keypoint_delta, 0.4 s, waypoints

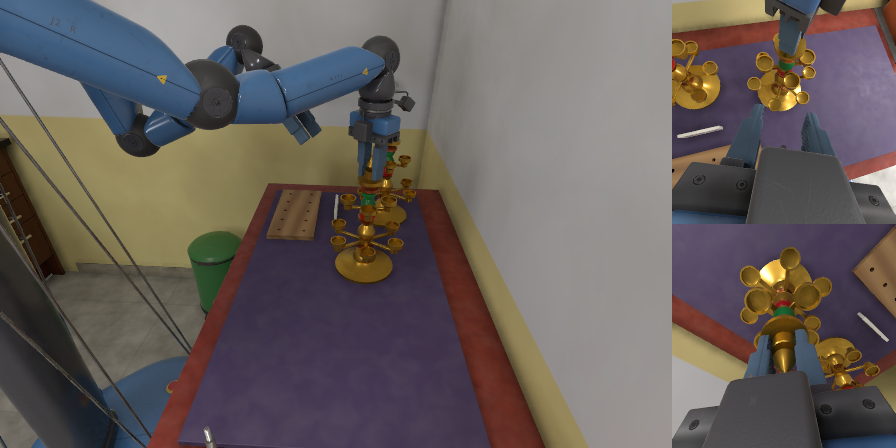R 81 326 727, 0 100 -1, -73 0 68, 26. L -55 267 791, 60 75 -28, -43 0 -91, 44. Base. Camera 596, 1 54 84, 100 -2 0

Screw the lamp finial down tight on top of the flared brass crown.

R500500501508501491491501508 L500500500 B500500500
